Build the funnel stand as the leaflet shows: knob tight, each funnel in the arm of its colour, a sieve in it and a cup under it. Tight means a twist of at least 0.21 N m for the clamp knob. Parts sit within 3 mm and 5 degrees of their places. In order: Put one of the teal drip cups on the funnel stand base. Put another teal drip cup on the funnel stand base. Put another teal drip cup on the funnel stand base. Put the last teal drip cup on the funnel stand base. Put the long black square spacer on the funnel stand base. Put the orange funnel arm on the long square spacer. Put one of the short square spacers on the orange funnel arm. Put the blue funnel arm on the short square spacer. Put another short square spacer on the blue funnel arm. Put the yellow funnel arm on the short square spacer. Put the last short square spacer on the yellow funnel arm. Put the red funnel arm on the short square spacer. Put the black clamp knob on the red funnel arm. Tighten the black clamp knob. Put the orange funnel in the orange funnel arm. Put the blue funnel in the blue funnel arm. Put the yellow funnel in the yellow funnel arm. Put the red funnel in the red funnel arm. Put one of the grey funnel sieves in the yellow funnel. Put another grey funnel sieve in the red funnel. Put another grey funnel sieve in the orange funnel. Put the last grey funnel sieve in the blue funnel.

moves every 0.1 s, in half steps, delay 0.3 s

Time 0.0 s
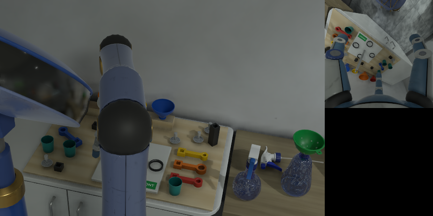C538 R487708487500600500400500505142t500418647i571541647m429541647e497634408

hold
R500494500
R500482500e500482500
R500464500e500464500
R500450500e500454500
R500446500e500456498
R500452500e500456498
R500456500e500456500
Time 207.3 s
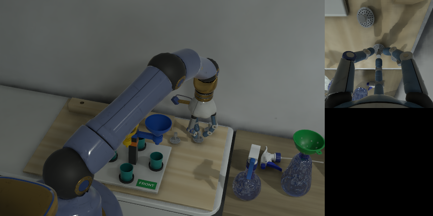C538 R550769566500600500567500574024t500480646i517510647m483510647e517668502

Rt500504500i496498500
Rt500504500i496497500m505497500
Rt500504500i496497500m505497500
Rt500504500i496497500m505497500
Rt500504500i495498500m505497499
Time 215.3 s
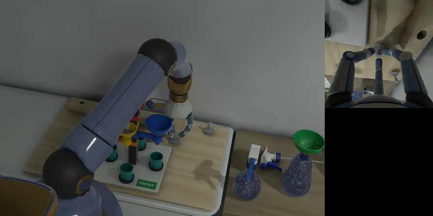C538 R530770563500600500553500585023t500480646i517509647m483510647e511658501

Rt500504501i495497500m505497500
Rt500504501i495497500m505497500
Rt500505500i495497500m505497500
Rt500502499i498499499m502499499
Rt500505497i494496496m506496496
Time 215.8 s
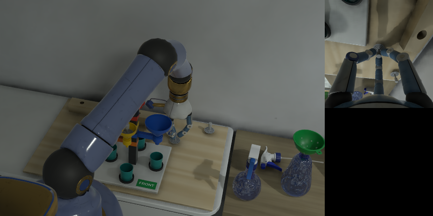C538 R530770563500600500553500584010t500486647i511506647m489506647e511658501

Rt500508495i490494493m510494493
Rt500509495i488493492m512493492
R500496500i489494493m511493493
R496482506m511494494
R491464514
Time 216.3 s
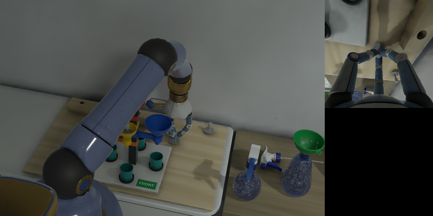C538 R530770563500600500553500584007t500487646i509505646m491506647e511658501

R477444529
R460430545
R446416552
R436410548i491493495m509492494
R427406537
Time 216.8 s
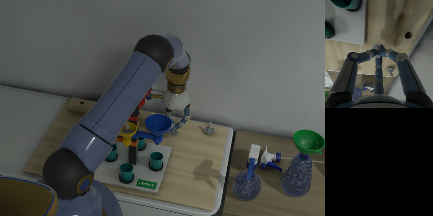C538 R527761567500600500553500585007t500487646i509506646m491506646e509655501

R419406527500498500500
R413410513
R410414499i492494495m508491494e461458480
R407422478
R407432460498498502500
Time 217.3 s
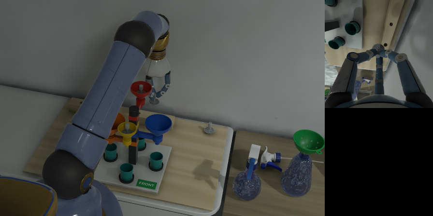C538 R506735577501600501553499585006t500486646i508505646m492507646e495645501

R410446439
R417464419i493493496m508490494
R434486399
R454508388498498500500
R478526393
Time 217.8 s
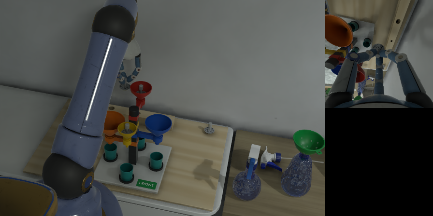C538 R483719566501600501552499586006t500486647i508505646m492506646e484630489

R496536406
R505534430498500502500
R508524454
R505514478
hold
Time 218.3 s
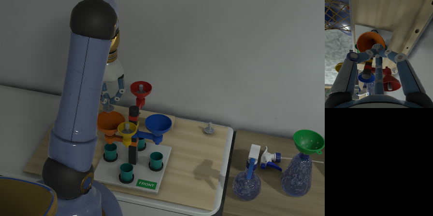C538 R476725541501600501551499586006t500486647i507505646m491505646e477619472

R502500498t500511495i495494496m508490494
hold
R500502500
R502510502498500500500
R504520504496500500500
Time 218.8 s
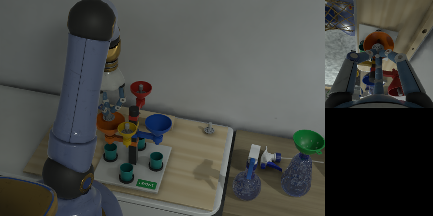C538 R477727538500600500551500586006t500486647i508505646m491505646e477619471

R504530504496500500500
R502538502
R500544500
R500544500
R500536500
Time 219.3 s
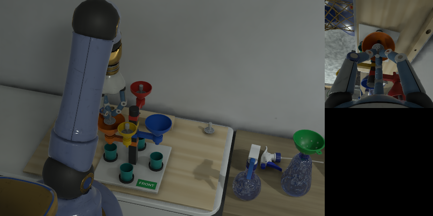C538 R478733539501600497551502586006t500486647i508505646m491505646e479621476

R500524500
R500512498i496494497m507490495
R500504500
hold
hold
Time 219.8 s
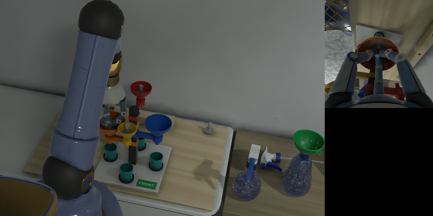C538 R478741539501600497551502586006t500486647i508505646m491505646e481624480

hold
R500500500t500508496i497496498m505493496
R500502500t500502499i499499499m501498499
R500500500t500499500i501500500m499500500
Rt500499500i501501500m499501500
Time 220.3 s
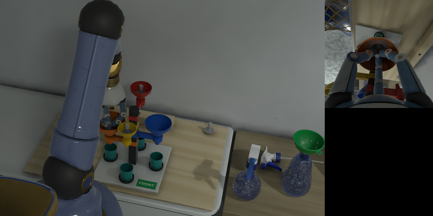C538 R478741539501600498551502586007t500485647i508504646m491505647e481624480

R500498500t500498500i502501500m498501500
R500494500t500498500i502501500m498501500
R500478500t500494500i507504500m493503500
R500460500t500497500m494503500
R502432500t500499500
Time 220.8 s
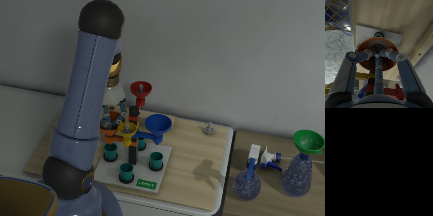C538 R478741539501600498551502586012t500482647i510506646m489507647e481624480

R506410502500498500500i503502501
R524398511500490500500
R545396522500484500500t500501499
R569406535502478500500e518498489
R586422543502474498500
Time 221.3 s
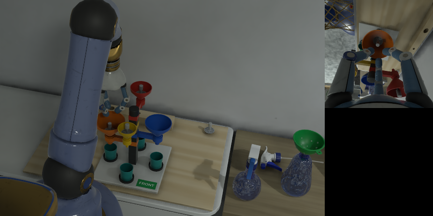C538 R478725539501600498550501587023t500480647i516510647m483509647e478620473

R602446548502472498500
R610466552502470498500
R616488554504468498500
R618504557506466498500
R616522556506464498500
